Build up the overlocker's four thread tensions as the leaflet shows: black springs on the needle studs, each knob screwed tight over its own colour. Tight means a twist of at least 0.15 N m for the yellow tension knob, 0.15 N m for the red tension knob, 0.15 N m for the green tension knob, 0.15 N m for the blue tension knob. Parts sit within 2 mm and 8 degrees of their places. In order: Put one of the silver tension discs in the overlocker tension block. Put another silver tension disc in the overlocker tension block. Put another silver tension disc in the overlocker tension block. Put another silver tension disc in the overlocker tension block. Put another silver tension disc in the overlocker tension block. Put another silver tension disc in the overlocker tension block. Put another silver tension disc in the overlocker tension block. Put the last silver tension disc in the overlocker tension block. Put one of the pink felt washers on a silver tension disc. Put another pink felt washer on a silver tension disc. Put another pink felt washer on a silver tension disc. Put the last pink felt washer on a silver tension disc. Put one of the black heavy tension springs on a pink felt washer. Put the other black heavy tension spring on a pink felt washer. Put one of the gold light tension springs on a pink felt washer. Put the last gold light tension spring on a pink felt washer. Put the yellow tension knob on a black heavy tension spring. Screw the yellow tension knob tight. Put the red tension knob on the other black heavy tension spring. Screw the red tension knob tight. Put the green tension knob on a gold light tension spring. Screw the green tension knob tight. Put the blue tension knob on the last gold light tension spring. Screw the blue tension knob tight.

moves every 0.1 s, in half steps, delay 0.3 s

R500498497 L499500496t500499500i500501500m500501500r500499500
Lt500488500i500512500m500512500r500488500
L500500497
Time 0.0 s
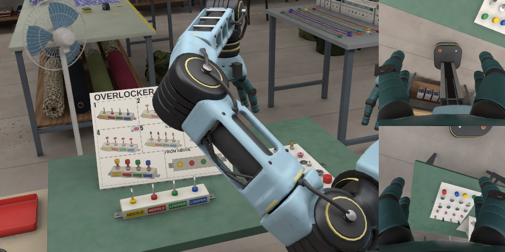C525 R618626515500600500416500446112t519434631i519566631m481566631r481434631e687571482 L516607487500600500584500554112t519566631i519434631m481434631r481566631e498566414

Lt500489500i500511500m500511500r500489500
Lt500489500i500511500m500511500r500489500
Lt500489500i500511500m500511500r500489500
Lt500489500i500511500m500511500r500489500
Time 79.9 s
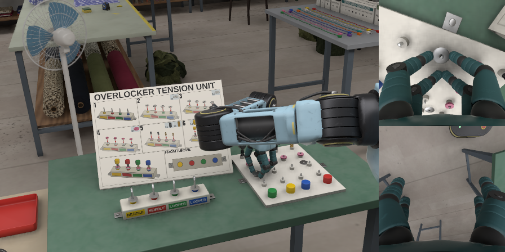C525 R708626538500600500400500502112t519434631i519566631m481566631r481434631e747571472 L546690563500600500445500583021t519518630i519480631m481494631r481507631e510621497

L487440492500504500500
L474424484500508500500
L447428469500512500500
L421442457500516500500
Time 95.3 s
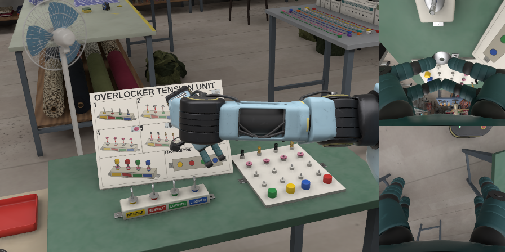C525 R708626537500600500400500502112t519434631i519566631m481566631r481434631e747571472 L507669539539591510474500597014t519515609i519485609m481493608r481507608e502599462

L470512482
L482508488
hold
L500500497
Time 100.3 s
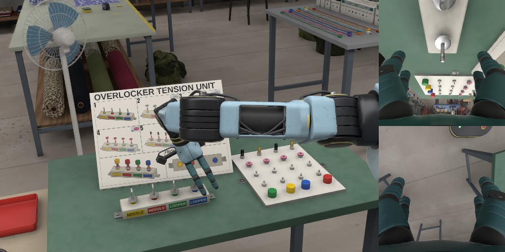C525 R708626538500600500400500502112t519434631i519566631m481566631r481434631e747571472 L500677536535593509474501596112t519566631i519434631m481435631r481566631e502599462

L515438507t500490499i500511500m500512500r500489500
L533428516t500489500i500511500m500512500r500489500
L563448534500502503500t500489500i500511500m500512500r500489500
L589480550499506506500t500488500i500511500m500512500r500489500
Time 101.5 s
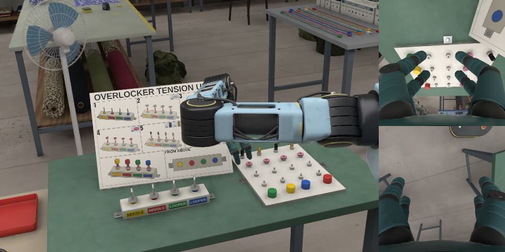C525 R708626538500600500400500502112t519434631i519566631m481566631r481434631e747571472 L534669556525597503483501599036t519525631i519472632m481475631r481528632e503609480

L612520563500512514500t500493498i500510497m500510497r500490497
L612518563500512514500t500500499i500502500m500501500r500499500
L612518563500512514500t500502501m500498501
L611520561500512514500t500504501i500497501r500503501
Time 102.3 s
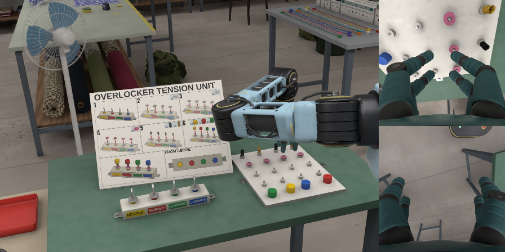C525 R708626538500600500400500502112t519434631i519566631m481566631r481434631e747571472 L575677581506600499499501600026t519522631i519479631m481479631r481521631e525623517

L536506516502506506500
L513502505
hold
hold
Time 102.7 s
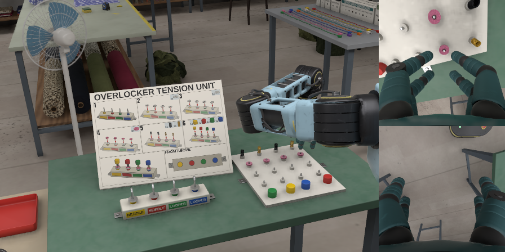C525 R708626538500600500400500502112t519434631i519566631m481566631r481434631e747571472 L586679586500600499504501600027t519522631i519479631m481479631r481521631e539624526

hold
L499500498
hold
L499500498
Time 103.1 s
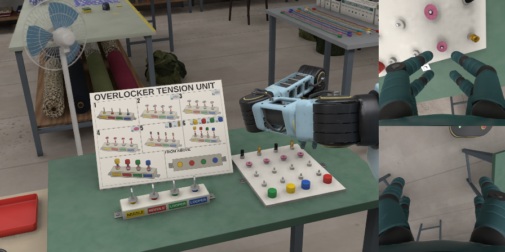C525 R708626538500600500400500502112t519434631i519566631m481566631r481434631e747571472 L586679587500600500504500600027t519522631i519479631m481479631r481521631e539624526

L497502500
hold
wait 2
L498512497
L499526496
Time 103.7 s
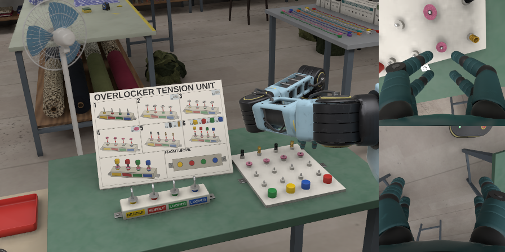C525 R708626538500600500400500502112t519434631i519566631m481566631r481434631e747571472 L586680587500600500504500600027t519522631i519479631m481479631r481521631e539624526

L499540496
L500544497t500495500i500505500m500505500r500495500
L499536498
L499526498t500495500i500505500m500505500r500495500
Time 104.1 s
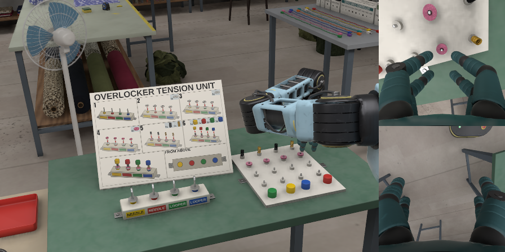C525 R708626538500600500400500502112t519434631i519566631m481566631r481434631e747571472 L586685587500600500504500600027t519522631i519479631m481479631r481521631e539626526

Lt500495500i500505500m500505500r500495500
Lt500495500i500505500m500505500r500495500
Lt500501500i500499500m500505500r500495500
Li500499500m500505500r500495500
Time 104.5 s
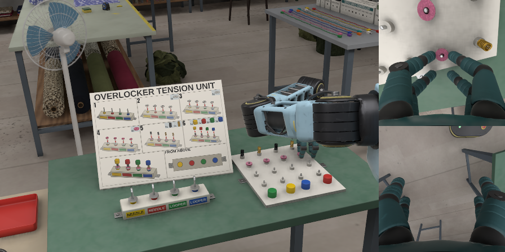C525 R708626538500600500400500502112t519434631i519566631m481566631r481434631e747571472 L586689587500600500504500600017t519516631i519483631m481484631r481516631e540628526

Lm500505500r500495500
Lm500505500r500495500
Lm500505500r500495500
Lm500505500r500495500
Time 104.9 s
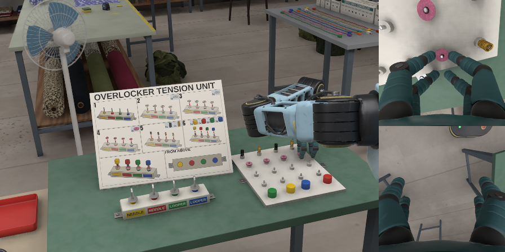C525 R708626538500600500400500502112t519434631i519566631m481566631r481434631e747571472 L586689587500600500504500600019t519517631i519483632m481490631r481510631e540628525

Lt500496499i500507498m500504498r500496498
Lt500494498i500509497m500506497r500494497
hold
L499496498m500506497
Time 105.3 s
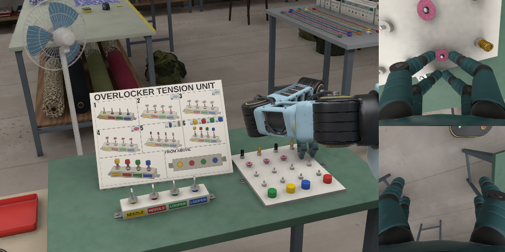C525 R708626538500600500400500502112t519434631i519566631m481566631r481434631e747571472 L586689587500600500504500600016t519517631i519484631m481493631r481507631e540628525

L498482497
L495462496
L479440488500498500500
L458430478500496500500
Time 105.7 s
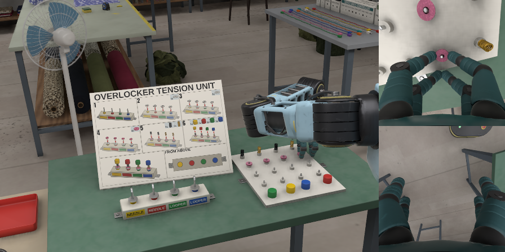C525 R708626538500600500400500502112t519434631i519566631m481566631r481434631e747571472 L586688587500600500504500600015t519516631i519484631m481494631r481506631e540628525

L428442463500494500500
L404462453500492500500
L388476444499492498500
L382482443497490500500
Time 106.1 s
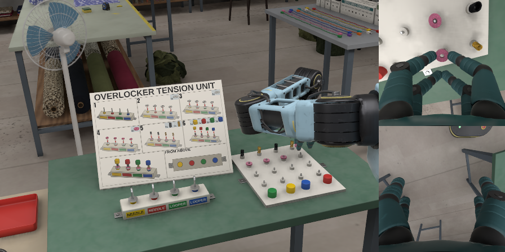C525 R708626538500600500400500502112t519434631i519566631m481566631r481434631e747571472 L580678584500600501502499600015t519516631i519484631m481494631r481506631e533624522

L384482442497490500500
L384482442498490501500
L384482442498492501500
L384484442498492501500
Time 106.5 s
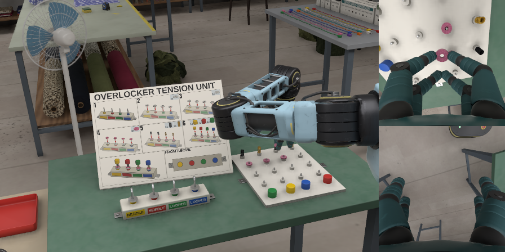C525 R708626538500600500400500502112t519434631i519566631m481566631r481434631e747571472 L558673573501600501496499600015t519516631i519484631m481494631r481506631e518621510

L384484442497490500500
L384484442497490500500
L384482442498490501500
L385482444498492501500
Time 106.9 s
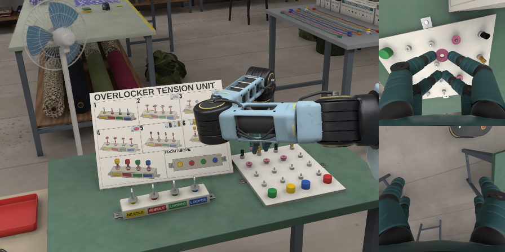C525 R708626537500600500400500502112t519434631i519566631m481566631r481434631e747571472 L537671563501600501490499600015t519516631i519484631m481494631r481506631e508615494

L387486442498492501500
L387490442500492500500
L387494442500490500500
L385496444500490500500
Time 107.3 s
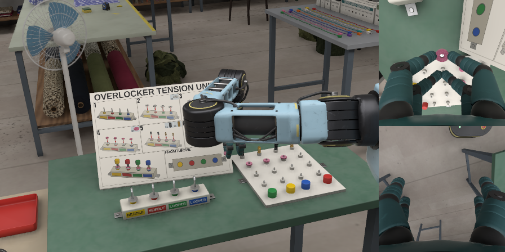C525 R708626537500600500400500502112t519434631i519566631m481566631r481434631e747571472 L519668555501600500486500599015t519516631i519484631m481494631r481506631e503608480

L385498444498490501500
L386500441500490503500
L386500441500492503500
L386500441500492503500
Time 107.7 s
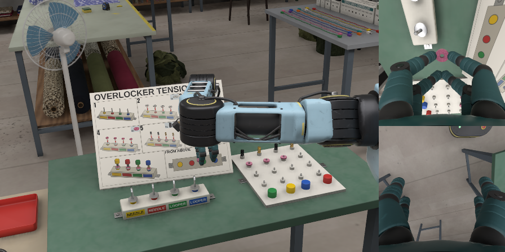C525 R708626537500600500400500502112t519434631i519566631m481566631r481434631e747571472 L496668544501600500479500598015t519516631i519484631m481494631r481506631e502603469

L387500442500492500500e501498480
L387500442501492502500
L391502445
L397506447500498503500
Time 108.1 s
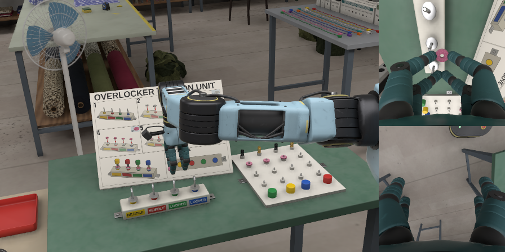C525 R708626537500600500400500502112t519434631i519566631m481566631r481434631e747571472 L478668535501600500475500597015t519516631i519484631m481494631r481506631e502600463

L419510457
L441514468
L469510483
L487504492
